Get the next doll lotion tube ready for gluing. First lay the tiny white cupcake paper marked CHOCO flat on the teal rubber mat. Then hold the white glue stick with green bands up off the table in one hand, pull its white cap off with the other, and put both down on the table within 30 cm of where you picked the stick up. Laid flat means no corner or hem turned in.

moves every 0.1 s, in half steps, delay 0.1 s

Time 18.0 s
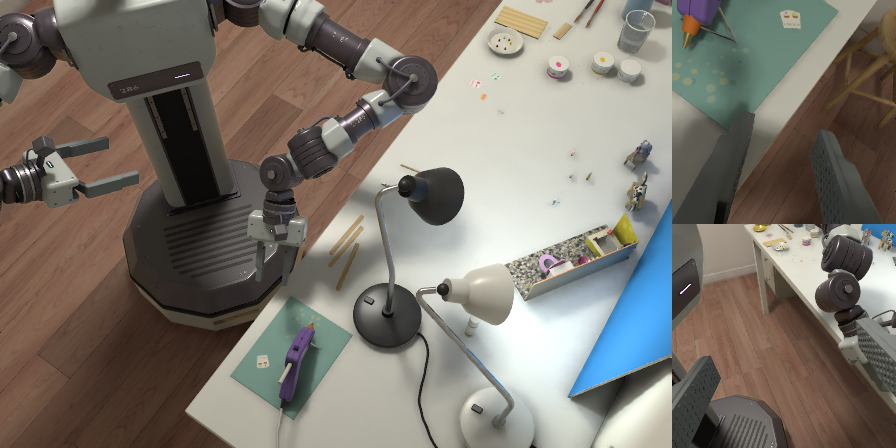C561 R399756425576538552562481424104e294759413 L462829399485567428402500520042e532766485

L609502530489504500500
R501500501500500500490 L617504524490500502500
R507502501 L618504523489498503500
R516504501500502500480 L618502523489498503500
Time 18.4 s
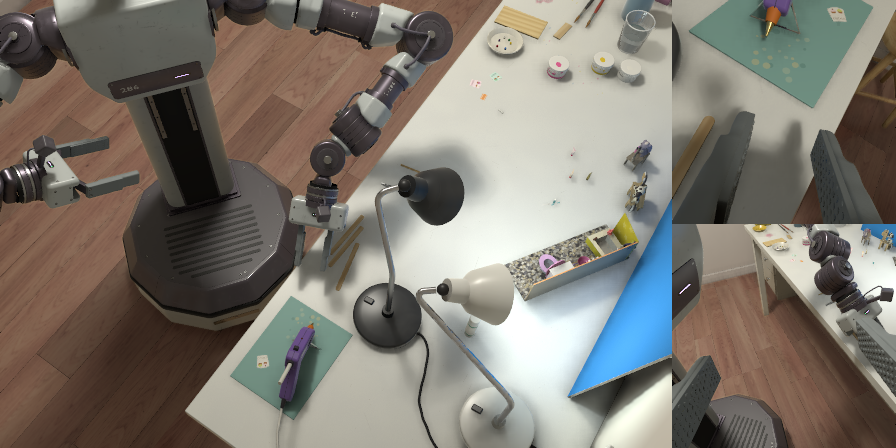C561 R400756425576538552562481424100e294759412 L483830405483562423402500522042e537762507

R528510502500502503500 L621500517489496500500
R542514501500504503485 L618498509489492500500
R559522498502504504500 L619500496489486500500
R572526496502506504484 L621498485487480502500
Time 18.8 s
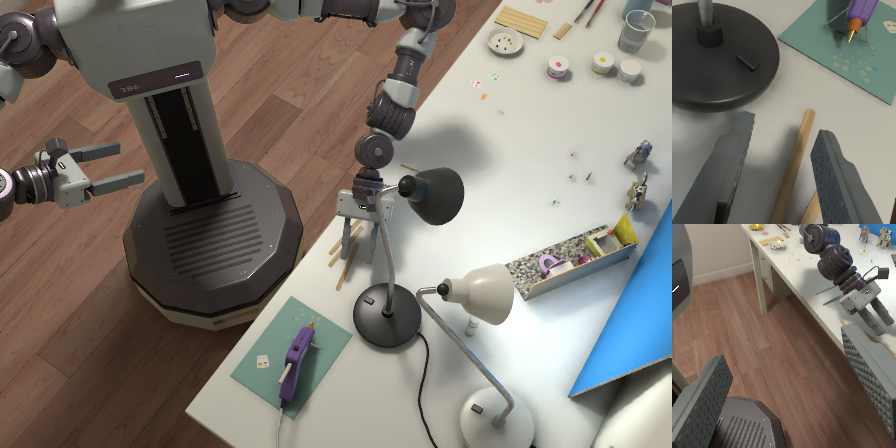C561 R406758425577539551561482422075e301762408 L507830408485556418402501518042e537757518

R585530497500508506500 L624494473487472502500e501500493
R593532497500510506484 L622492469487468499500
R596534497502508507500 L618490462487468499500
R596534497502508507484 L617492459487468499500
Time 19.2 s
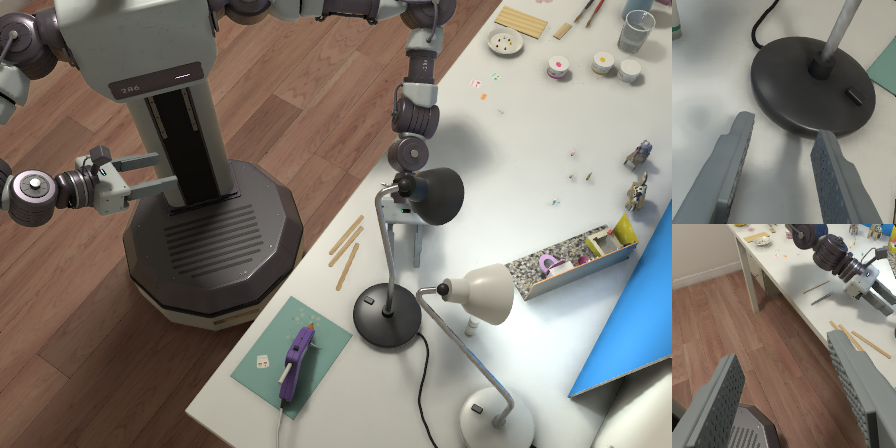C561 R424764424578541548558485420054e317765400 L531829402500548412400501500042e538758516

R596536497502510507500 L605494453489470500500
R596536497500510506500 L589498449492474500500
R589532496500508506500 L566500441493482499500
R581528496500508506500 L547504438496488499500
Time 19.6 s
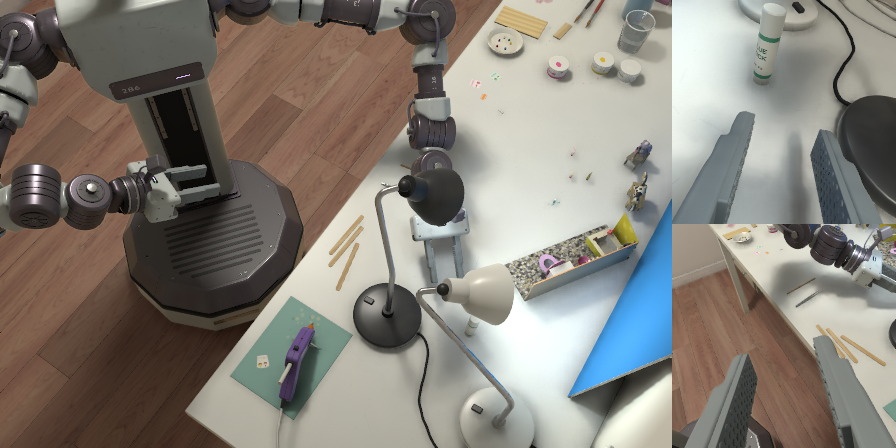C561 R443772423578544545554489417042e336768395 L552829393516542411402500482042e537763508

R565524498502508504500 L526506443
R551518498500506503500 L512506449
R534512499 L504504463
R523506499500504500500 L501502476
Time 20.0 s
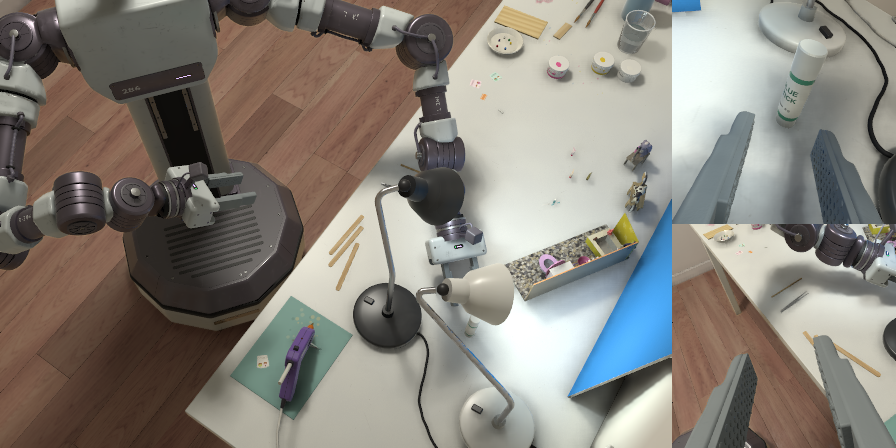C561 R456776423578546542551491415042e346769394 L558831382519541411402500479042e535768499

R510504501
L497498497
R496498502500500500500
hold
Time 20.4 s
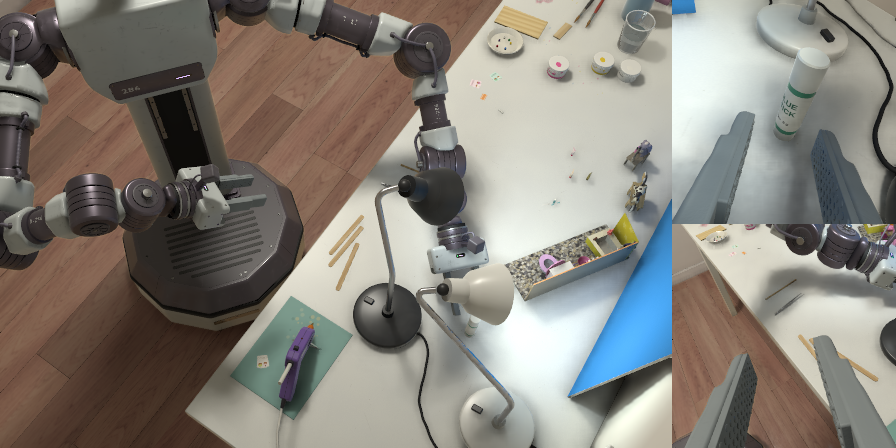C561 R458777423579546541550491414042e347769394 L558831380519541411402500479042e534768497

R497498500
hold
hold
R497496503 L494496500
hold
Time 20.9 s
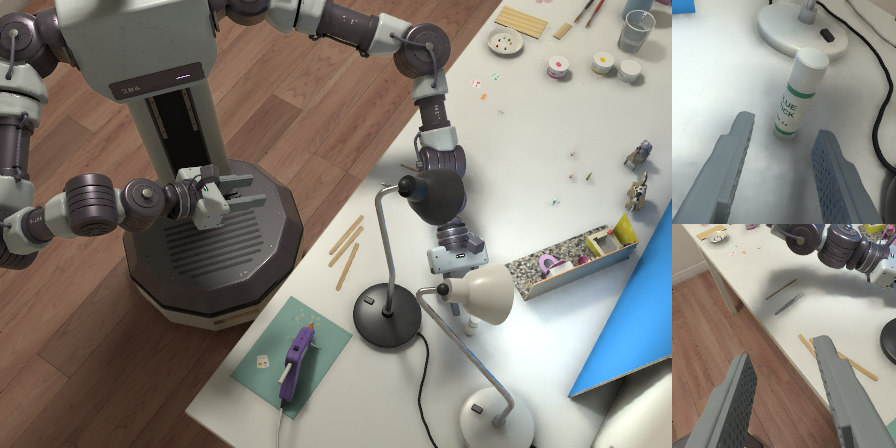C561 R458777422578547541550492414042e347769394 L558831379519541411402500479042e534768497

hold
R496498502
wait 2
L498500496
L500504489
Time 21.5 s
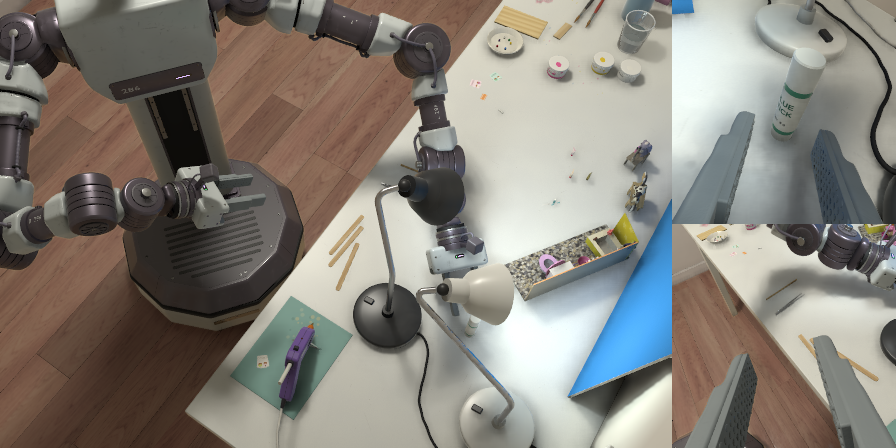C561 R458777422578546541550491414042e347769394 L558831379519541411402500479042e534768497

L499510477
L500512470499500499494
L502514469
L503514470
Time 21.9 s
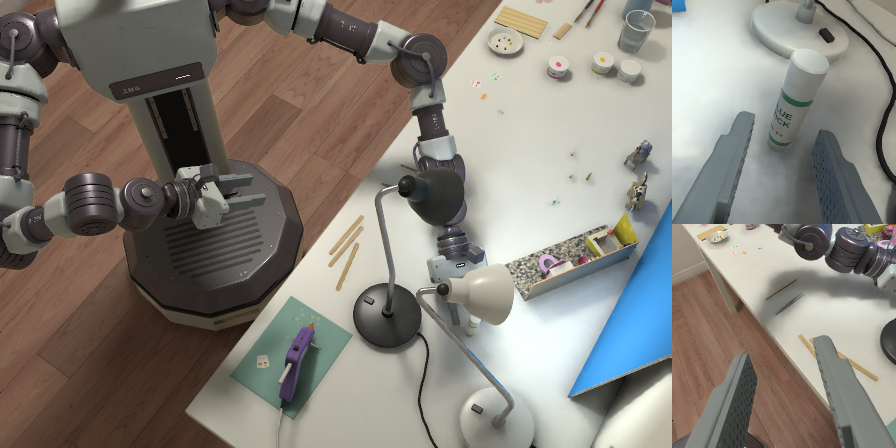C561 R458777422578547541550492414042e347769394 L558834374519541411402500479037e532771491

L501510476
L501506482
L500502489
L501500493
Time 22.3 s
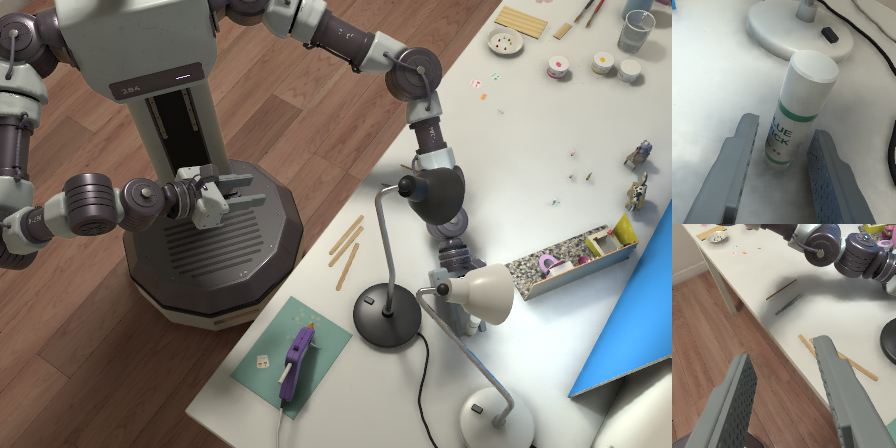C561 R458777422578547541550492414042e347769394 L559836369519541411402500479036e530774486

L500498497
hold
hold
L496496502500500500488
hold
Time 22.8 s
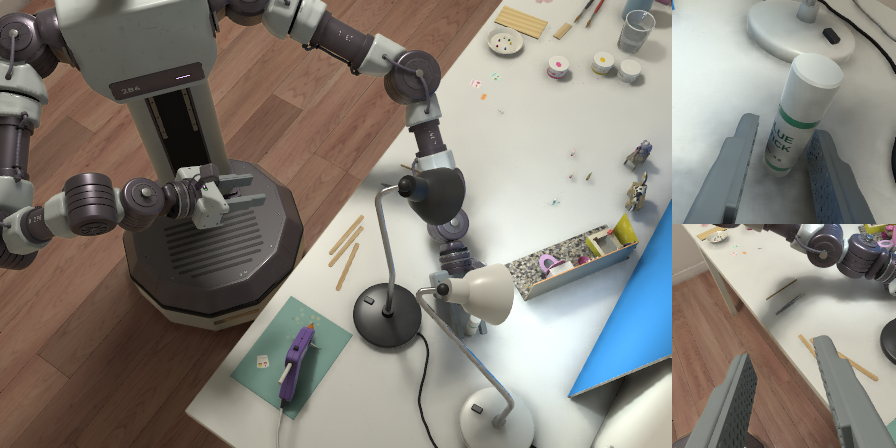C561 R458777422578546541550492414042e347769394 L559836369519541411402500479036e529774485

hold
L499498501
hold
hold
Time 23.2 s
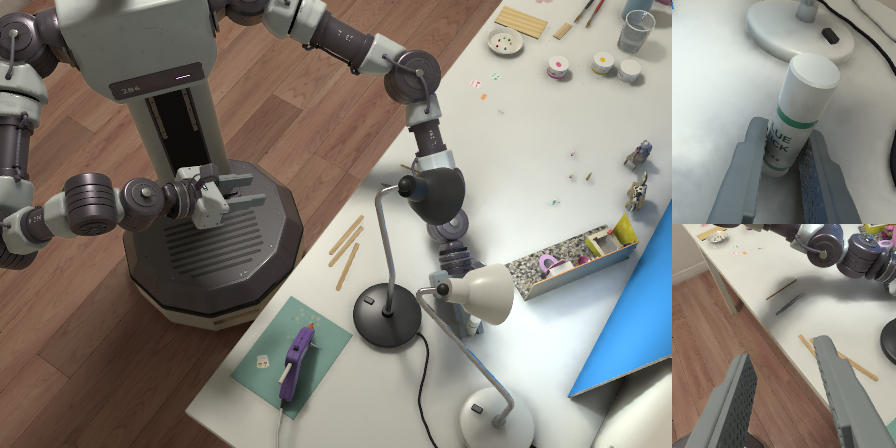C561 R458777422578546541550492414042e347769394 L559836369519541411402500479024e529774485

hold
L497496503500500500476
hold
hold
hold
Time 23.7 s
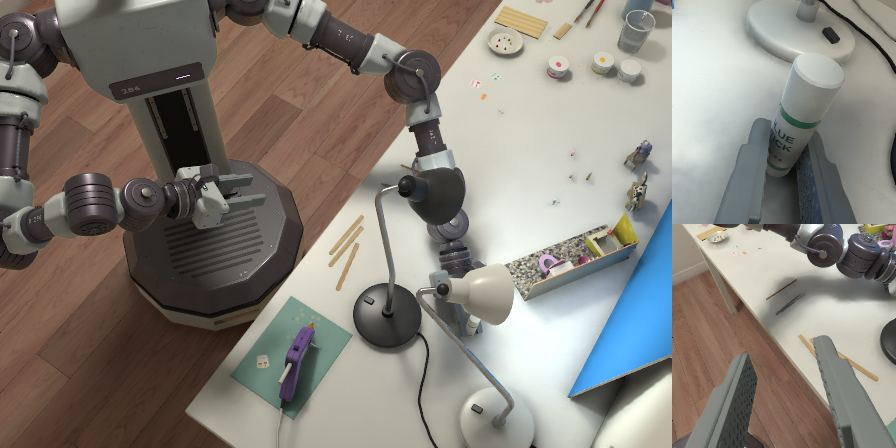C561 R458777422578546541550492414042e347769394 L559836369519541411402500479020e529774486

hold
hold
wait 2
R503502503500502500500 L497492503
R510506501499504501500 L496486504
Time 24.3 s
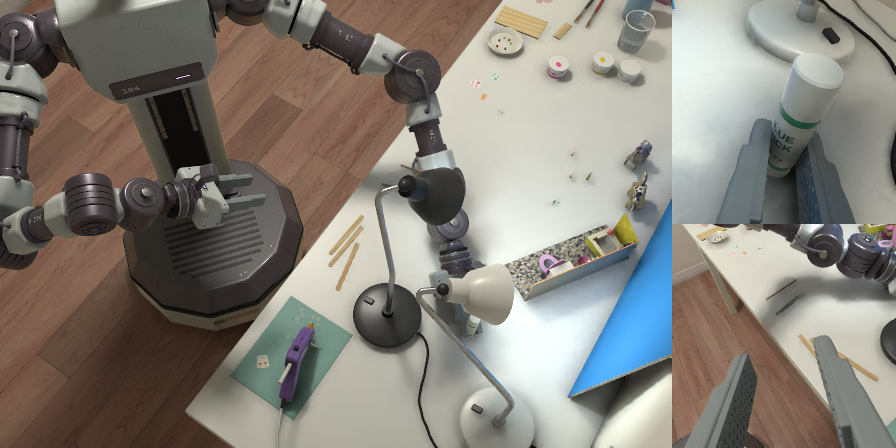C561 R458777422579547541550492414042e347769394 L559836369519541411402500479019e529774486

R520512499500506503500 L495478514
R530516495500510503500 L492474529
R541524494502514504500 L488474551e521470545
R548530496502516504500 L481478570e523470557
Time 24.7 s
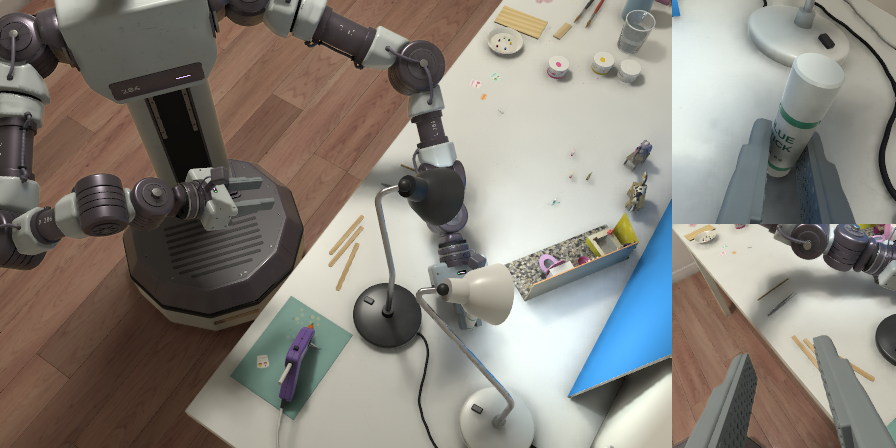C561 R463780422580548537546493411042e350770394 L558833373520541411402500478019e531772489

R554534495500518506500 L473482584500502500500
R555534494500518506500 L463486586500506500500
R558534491500520506500 L448488580500514500500
R556534490500520506500 L430488566500522500500
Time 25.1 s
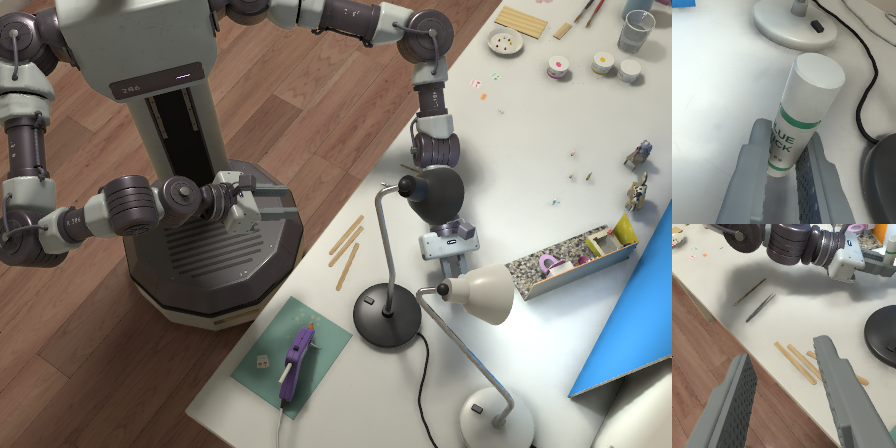C561 R474787420581551528535495407042e359772396 L553830388518541411402500480019e536765503

R556536490500520506500 L413488552500532500500
R555536491503520506500 L401486542500538500500
R556534492503520506500 L395488539500540500500
R554534493500520506500 L392488539499542501500
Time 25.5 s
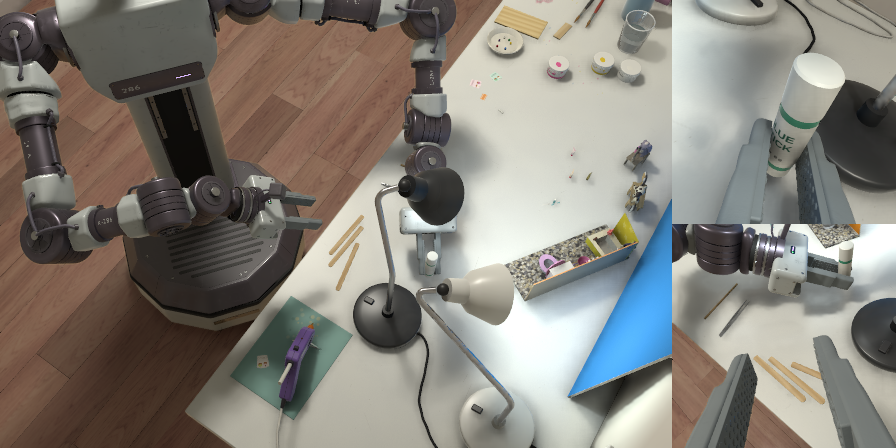C561 R488795418582554517521498402042e371775399 L534827399496541409400501504019e537759516

R554532493500518506500 L392488539499542501500
R551532493500518506500 L395486539500542500500
R545526493502516504500 L404488536500538500500
R535522495500514503500 L415488533500534500500
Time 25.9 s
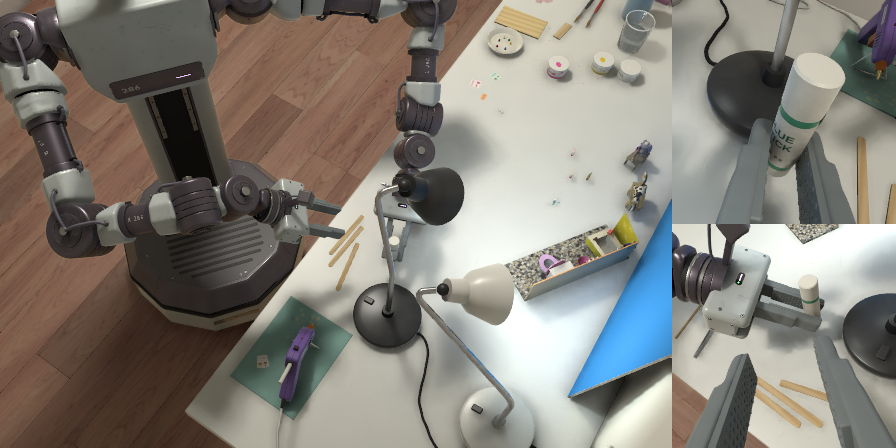C561 R498802416581558508510500400042e381776403 L514825407472541413405500530019e537757520

R524514498500510503500 L436492525500524500500
R514508500 L458492516500516500500
L479496508
R500500500 L492496503500504500500
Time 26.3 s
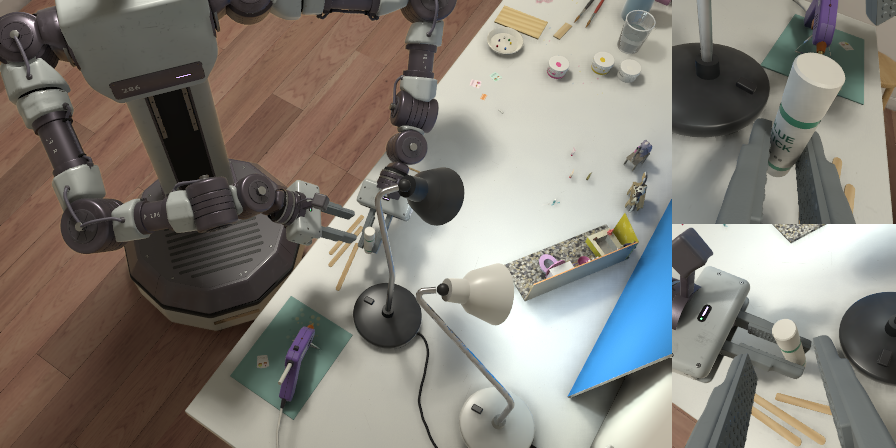C561 R502804416581559504505500400042e385777405 L505824410462541417409500542019e537756521

hold
L499498501
hold
R500500503500502500495
R504504501
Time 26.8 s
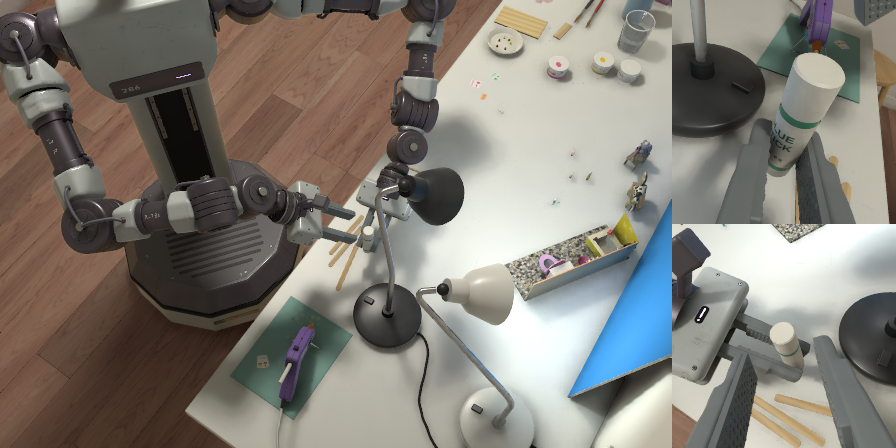C561 R502804416581559504505500400042e385777405 L505824411461541417409500542019e537756521

R513510501
R523516502
R528518505500500500496
R531518505
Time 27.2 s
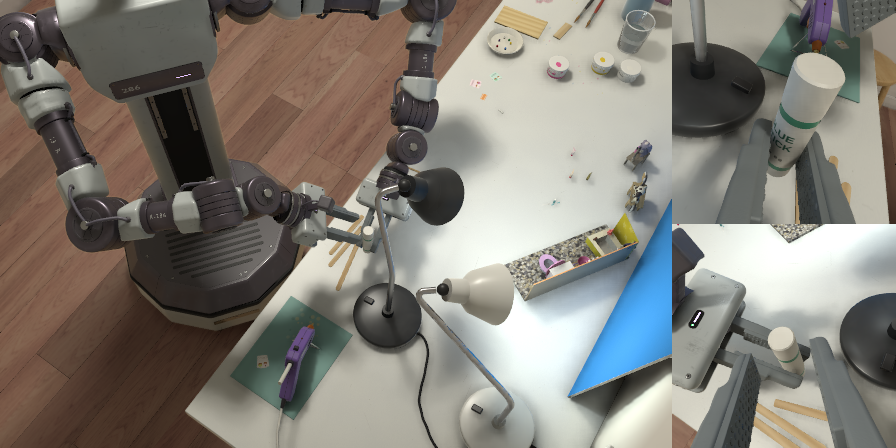C561 R506807416581559504505500400035e389777407 L505824411461541417409500542019e537756521

R528516502
R523512502
R514506502
R509502503
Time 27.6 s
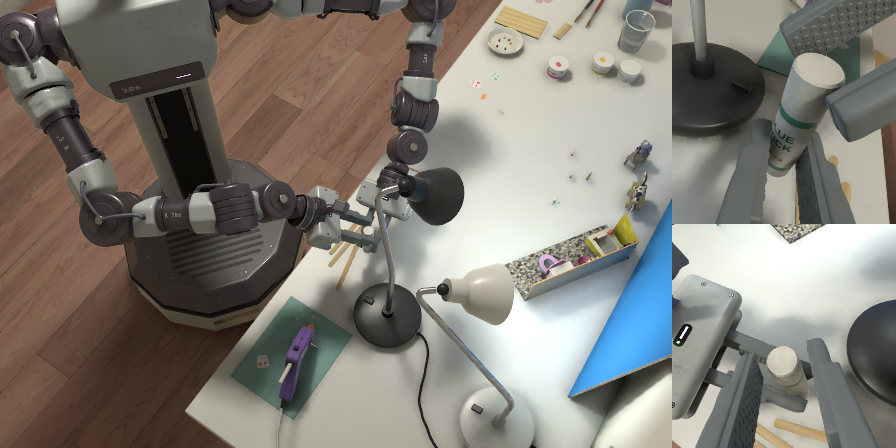C561 R512810416581559504505500400033e393777409 L505824411461541417409500542019e537756521

hold
hold
hold
R499498501499500499491
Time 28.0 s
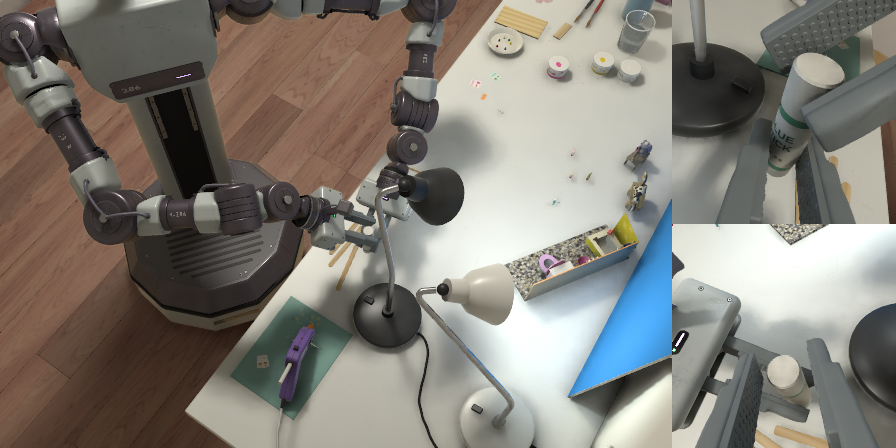C561 R513810416581559504505500400033e393777409 L505824411461541417409500542019e537756521

hold
hold
hold
R496498502501500499476
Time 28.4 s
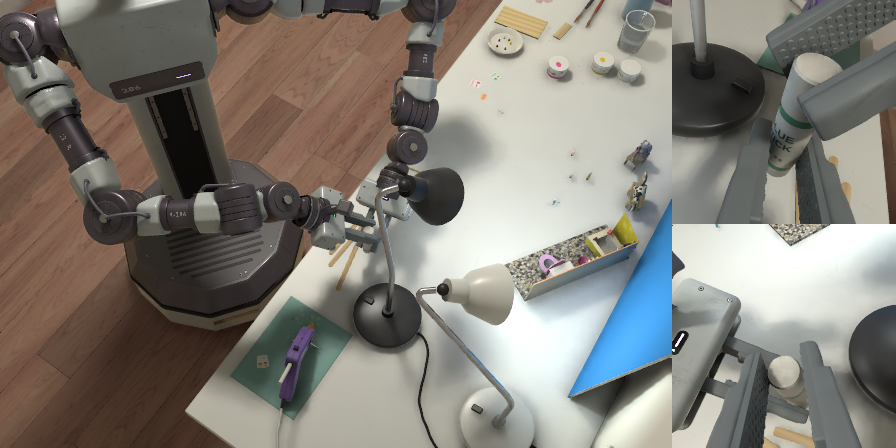C561 R513811416581559503505499400024e393777410 L505824411461541417409500542019e537756521

hold
hold
hold
hold
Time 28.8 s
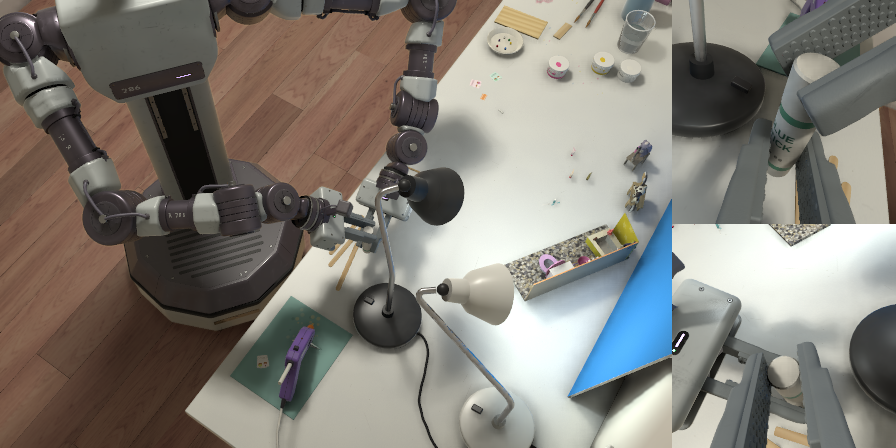C561 R513811416581558504505500400020e393778410 L505824411461541417409500542019e537756521

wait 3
R497494500
R497490500
R497484500
R497478503500500500500
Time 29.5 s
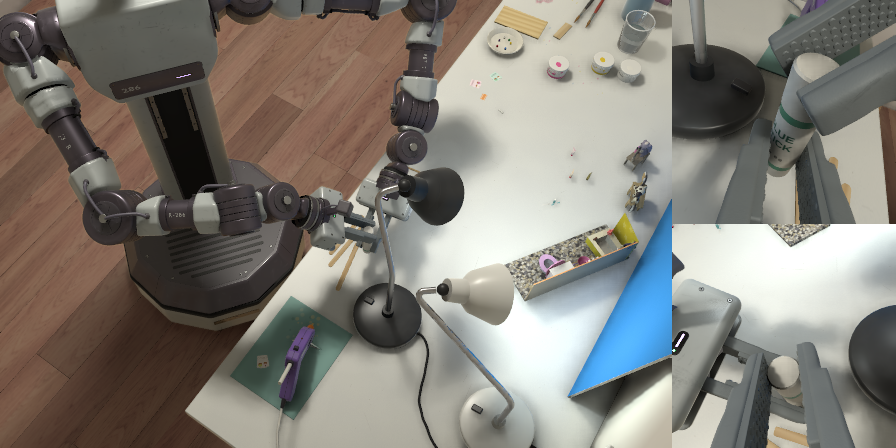C561 R513810416581558504505500400020e393778409 L505824410461541417409500542019e537756521

R497476503
R497474503
R497474500
R497476500
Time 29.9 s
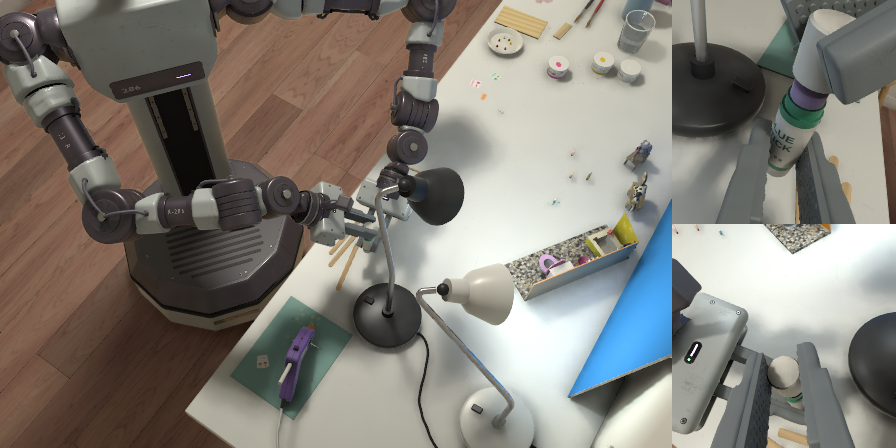C561 R513805416581558504504500400020e394774408 L505824411461541417409500542019e537756521

R497482503
R497488503
R497492503
hold
